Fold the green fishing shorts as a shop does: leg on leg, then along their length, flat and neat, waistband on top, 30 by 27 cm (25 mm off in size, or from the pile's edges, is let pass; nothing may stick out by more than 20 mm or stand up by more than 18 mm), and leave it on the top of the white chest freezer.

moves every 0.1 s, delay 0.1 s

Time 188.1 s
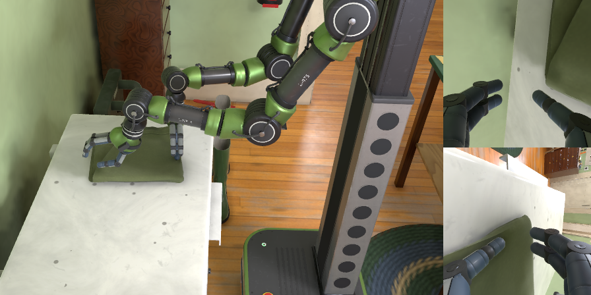C538 R477759573509559420507419441035t500473645i512525646m488525646e555708636 L419745547419559498559581501041t500530646i512472647m488472647e539702539

R501485498t500500501 L531482472
R501489496t500502500 L532483472
R501493490 L532484473
R502497484t500502499 L531485475
R503498477 L531486477
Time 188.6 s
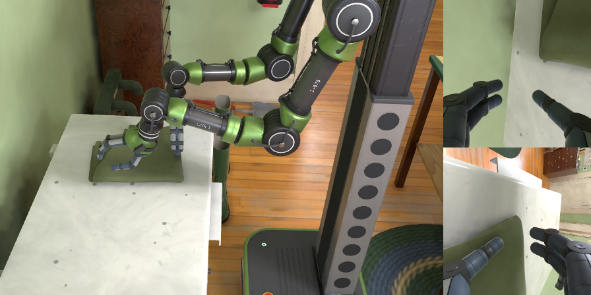C538 R477754571509559420506419441036t500473646i512525646m488525646e555708635 L433738536419559499559581501041t500530646i512472647m488472647e551707535

R503499473t500501500 L531487478
R503499476 L532488479
R503501484 L533488479
R502503491 L534489480
R501506496 L534489480
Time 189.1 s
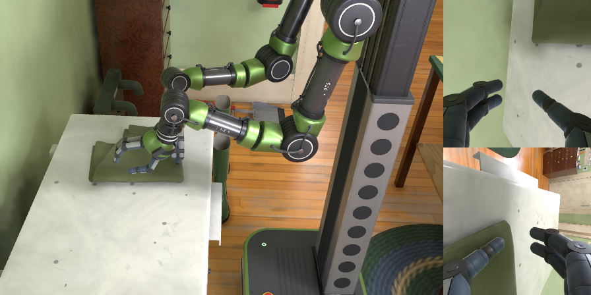C538 R478754562509559420507419441035t500474645i512525646m488525646e554707632 L446733527419559499559581501041t500530646i512472647m488472647e563710533

R501509498 L535489480
R501512499 L536490479
R501515499 L538490480
R501516500 L538491480
R502512500 L539492481
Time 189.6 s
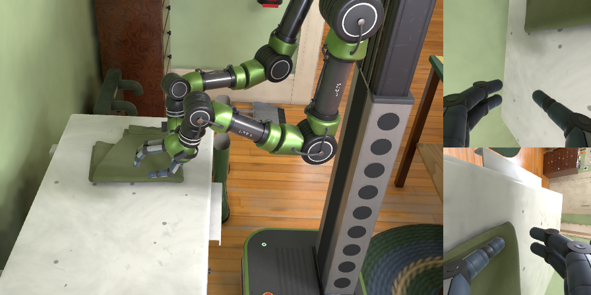C538 R478759561509559420507419442035t500474645i512525646m488525646e553707631 L462728518419559499559581501041t500530646i512472647m488472647e575712533

L540492481
R502503501 L541493481
L540494482
Rt500497500 L529496487
Rt500496501
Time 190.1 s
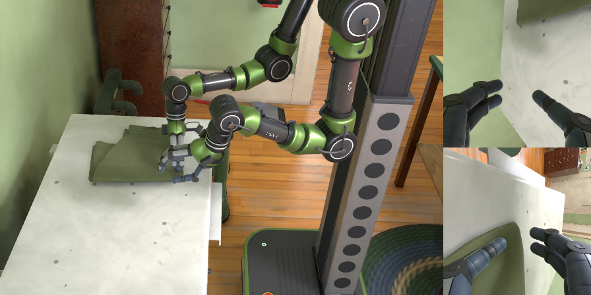C538 R478761561509559420507419441032t500476645i512525646m488525646e553707631 L479726511419559499559581502041t500530646i512472647m488472647e588712536

hold
R501501500t500495501
Rt500495501
Rt500494501
R502497501
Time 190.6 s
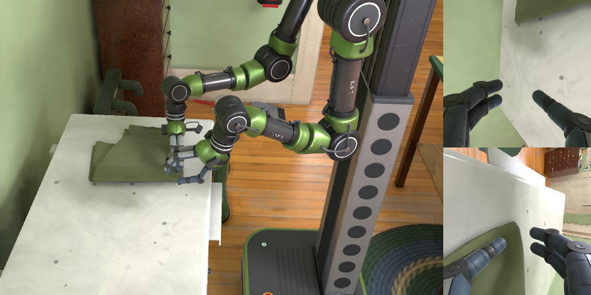C538 R478761561509559420507419441032t500476645i512525646m488525646e553707631 L481725510419559498559581501041t500530646i512472647m488472647e591712537

R502490501
R502484502t500494501
R501480502t500496501
R501479503499500500500
R501480504t500503500
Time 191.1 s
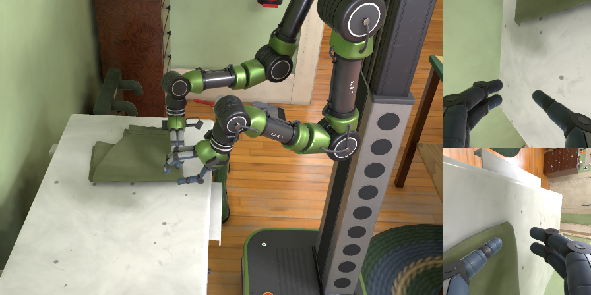C538 R478756561509559420507419441038t500470646i512525646m488525646e553707632 L481725510419559498559581501041t500530646i512472647m488472647e591712537

R501483505
R501486506501500500500t500504499
R500489508502501500500
R499490511503501500500
R499491515503501500500
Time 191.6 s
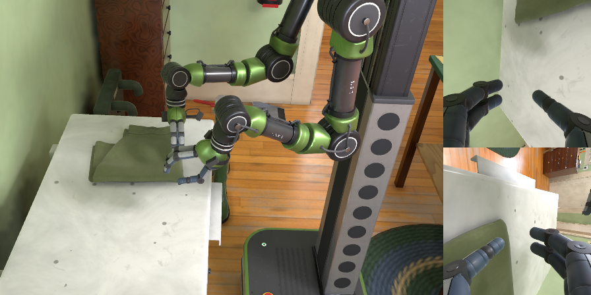C538 R478750563508560420506420440035t500474645i512525646m488525646e554707632 L481725510419559498559581501041t500530646i512472647m488472647e591712537

R498491518503501500500
R497491522504502500500
R496491526504502500500
R495492530504502500500
R494493533503501500500
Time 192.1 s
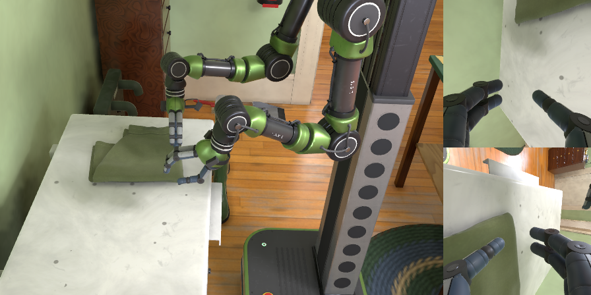C538 R476746572506564423505423436034t500474645i512525646m488525646e554707634 L481725510419559498559581501041t500530646i512472647m488472647e591712537

R493493537503501500500
R492493539503501500500
R492493543504501500500
R491494546504501500500
R490495549504502500500
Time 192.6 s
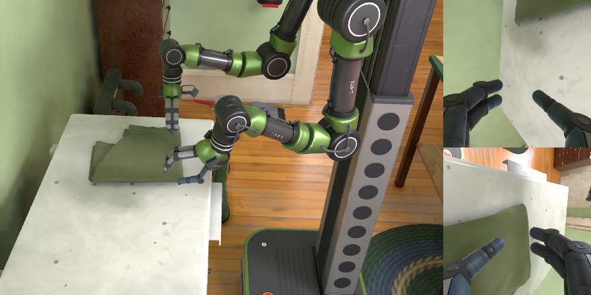C538 R472743588505568427504426432034t500474645i512525646m488525646e553708637 L481725510419559498559581501041t500530646i512472647m488472647e591712537

R489495551504502500500
R489496554504502500500
R488496557504501500500
R488497559504501500500
R487498561504501501500
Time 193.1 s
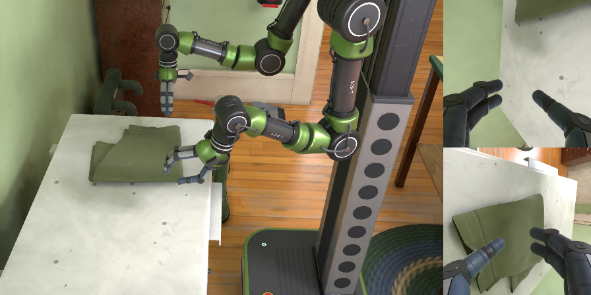C538 R466742611503571430502430429034t500474645i512525646m488525646e550707642 L481725510419559498559581501041t500530646i512472647m488472647e591712537

R490499552
R494499532502501500500
hold
hold
hold
